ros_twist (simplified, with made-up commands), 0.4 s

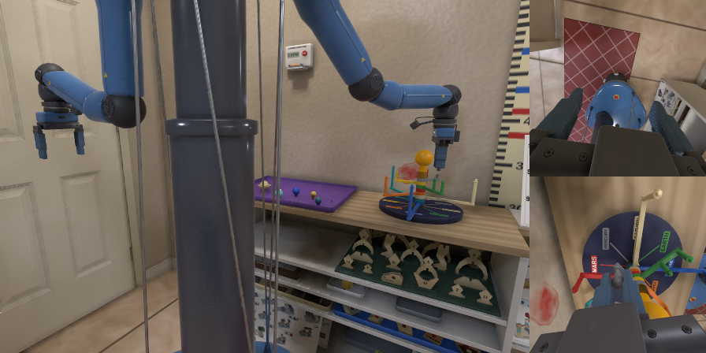R 179 -770 165, 0 0 -100, -86 51 0, 16. L 279 450 226, 2 3 -100, 76 -65 0, 94. Base. Camera -702 -29 339, 97 -15 -21, -15 -99 -1

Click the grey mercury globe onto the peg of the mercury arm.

right_twist: {linear: {x: 0.003, y: 0.000, z: -0.028}, angular: {x: 0.01, y: 0.00, z: 0.00}}
right_gripper: {position: 0.000}
left_twist: {linear: {x: 0.000, y: 0.000, z: 0.000}, angular: {x: 0.00, y: 0.00, z: 0.00}}
left_gripper: {position: 0.094}
cmd_vel: {linear: {x: 0.000, y: 0.000}, angular: {z: 0.000}}
